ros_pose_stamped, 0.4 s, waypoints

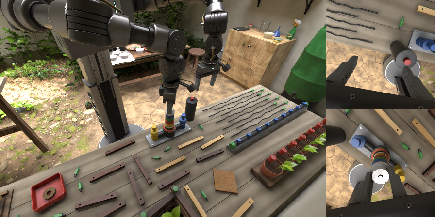R 530 36 179, 0 0 -100, 60 -80 0, 31. L 549 274 200, 0 0 -100, -28 -96 0, 90. Camera 864 -337 627, -53 52 -67, 70 71 0
right_pose: {position: {x: 0.5300, y: 0.0360, z: 0.1787}, orientation: {x: 0.949, y: 0.314, z: 0.001, w: 0.001}}
right_gripper: {position: 0.0308}
left_pose: {position: {x: 0.5492, y: 0.2739, z: 0.2002}, orientation: {x: 0.990, y: -0.141, z: 0.000, w: 0.001}}
left_gripper: {position: 0.0897}

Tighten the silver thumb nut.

right_pose: {position: {x: 0.5312, y: 0.0357, z: 0.1786}, orientation: {x: 0.992, y: -0.123, z: 0.000, w: 0.001}}
right_gripper: {position: 0.0233}
left_pose: {position: {x: 0.5501, y: 0.2737, z: 0.2004}, orientation: {x: 0.990, y: -0.142, z: 0.000, w: 0.000}}
